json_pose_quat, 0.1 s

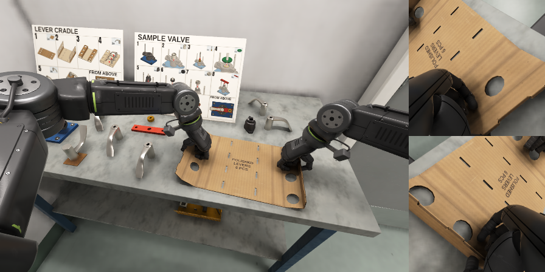R 510 -183 895, -1 -35 -94, 5 94 -35, 12, tips 14 23 89, 14 59 93, 5 36 62, -8 34 56, -18 33 50. L 504 128 895, 2 39 -92, 5 92 39, 10, tips 15 -21 93, 16 -50 87, 5 -37 61, -9 -34 54, -18 -33 49. Base. Camera 133 15 1349, 71 14 -69, 20 -98 0
{"right": {"position": [0.510, -0.183, 0.895], "rotation": [0.003, -0.027, -0.984, 0.178], "gripper": 0.012, "thumb": [0.014, 0.023, 0.089], "index": [0.014, 0.059, 0.093], "middle": [0.005, 0.036, 0.062], "ring": [-0.008, 0.034, 0.056], "little": [-0.018, 0.033, 0.050]}, "left": {"position": [0.504, 0.128, 0.895], "rotation": [0.005, 0.027, 0.980, 0.199], "gripper": 0.010, "thumb": [0.015, -0.021, 0.093], "index": [0.016, -0.050, 0.087], "middle": [0.005, -0.037, 0.061], "ring": [-0.009, -0.034, 0.054], "little": [-0.018, -0.033, 0.049]}, "base": [0.000, 0.000, 0.000]}

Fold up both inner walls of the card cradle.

{"right": {"position": [0.510, -0.184, 0.891], "rotation": [0.004, -0.026, -0.983, 0.181], "gripper": 0.000, "thumb": [0.014, 0.032, 0.086], "index": [0.013, 0.060, 0.094], "little": [-0.017, 0.033, 0.049]}, "left": {"position": [0.505, 0.134, 0.894], "rotation": [0.002, 0.028, 0.993, 0.115], "gripper": 0.009, "thumb": [0.014, -0.025, 0.091], "index": [0.015, -0.056, 0.091]}}
